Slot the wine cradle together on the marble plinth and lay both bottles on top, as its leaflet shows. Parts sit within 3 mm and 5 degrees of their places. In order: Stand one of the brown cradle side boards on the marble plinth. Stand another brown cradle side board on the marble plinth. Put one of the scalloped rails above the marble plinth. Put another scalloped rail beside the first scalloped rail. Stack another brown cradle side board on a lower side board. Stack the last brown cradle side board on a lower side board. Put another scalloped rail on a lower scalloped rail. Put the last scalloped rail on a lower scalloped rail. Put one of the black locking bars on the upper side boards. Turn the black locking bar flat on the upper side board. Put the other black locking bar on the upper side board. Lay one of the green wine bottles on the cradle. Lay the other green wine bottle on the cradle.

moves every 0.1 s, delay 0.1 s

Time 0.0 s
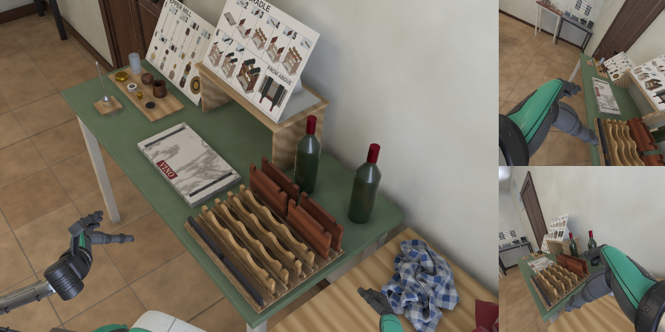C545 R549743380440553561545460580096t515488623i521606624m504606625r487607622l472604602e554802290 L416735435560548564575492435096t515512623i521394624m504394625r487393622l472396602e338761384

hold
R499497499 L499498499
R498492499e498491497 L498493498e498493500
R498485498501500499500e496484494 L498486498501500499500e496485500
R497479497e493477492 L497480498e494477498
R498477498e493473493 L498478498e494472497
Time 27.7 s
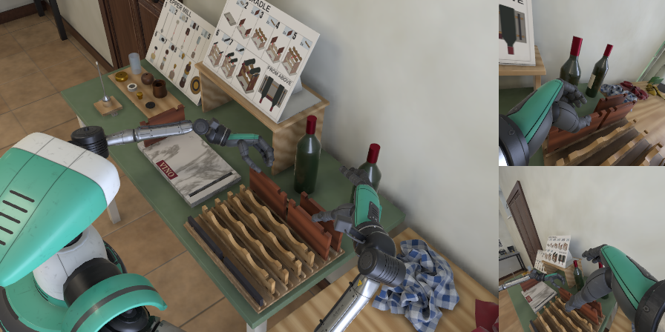C545 R537691422448553567554460574096t515488623i521606624m504606625r487607622l472604602e502738342 L507767515548558434414517452025t515473624i521433625m504433625r487432622l473431610e380748521

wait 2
L501503502501500499500
L501509504502499499500t500499500i500501500m500501500r500501500l500501500
L501519503t500495499
L501526502t500499500r500502500
L501528501500500499500t500497499r500501500l500501500
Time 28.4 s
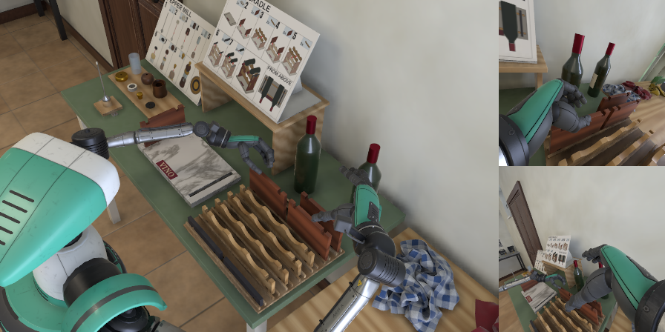C545 R537691422448553567554460574096t515488623i521606624m504606625r487607622l472604602e502738342 L508771516549558435414519452023t515472624i521434625m504434625r487433622l473431610e380750521

L500525500t500494499i500502500m500502500r500502500l500502500
L499519500t500501500i500499500m499500500r500501500
L499512499t500497500i500501500m500501500
L500505500t500503501
L500502500t500498500
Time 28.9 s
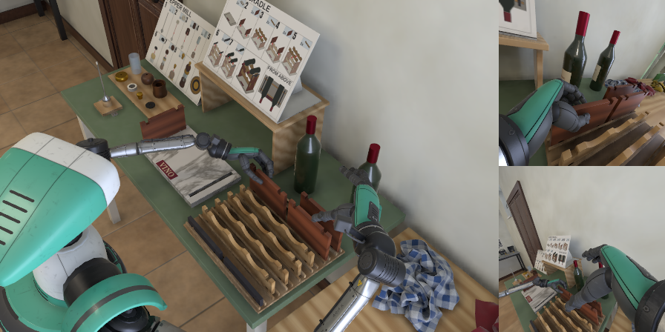C545 R537691422448553567554460574096t515488623i521606624m504606625r487607622l472604602e502738342 L508782516550558435414519452019t515469624i521434625m504435625r487435622l473433610e381757518

Lt500503500
Lt500499500i500501500m500502500r500503500l500504500
Lt500497500i500503500m500505500r500505500l500506500
Li500503500r500505500l500506500
Lt500496500i500504500m500505500r500505500l500506500
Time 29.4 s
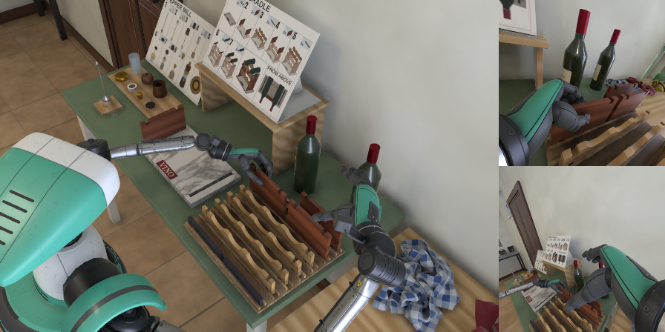C545 R537691422448553567554460574096t515488623i521606624m504606625r487607622l472604602e502738342 L508783517550558435415519452015t515467624i521437625m504439625r487439622l472438610e381757517

Lt500497500i500504500m500505500r500505500l500506500
Lt500501500i500502500m500505500r500505500l500506499
Li500499500m500505500r500505500l500505499
Lt500497499i500501499m500500499r500503500l500501500
Lt501488497i499505499m500500499
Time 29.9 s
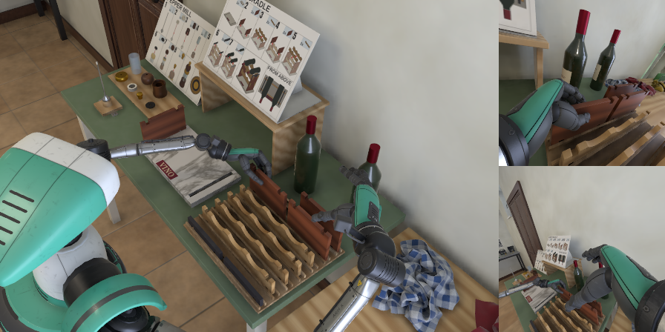C545 R537691422448553567554460574096t515488623i521606624m504606625r487607622l472604602e502738342 L508783517550558435415519452011t515468624i521439625m504445626r487446622l472446609e381757518

Lt501482495i499508498m500502498
Lt501483494i499509497m500505498
Li500510497m500506498
Lr501503499
Lt501485495
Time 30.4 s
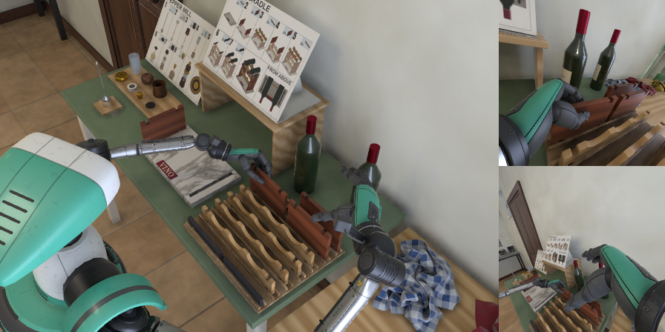C545 R537691422448553567554460574096t515488623i521606624m504606625r487607622l472604602e502738342 L508783517550558435415519452007t516464624i521440625m504443625r487446622l472445610e381757518

hold
L500498500
L500493500e499493503
L499486500
L496475500501497500500
L493470500502493500500
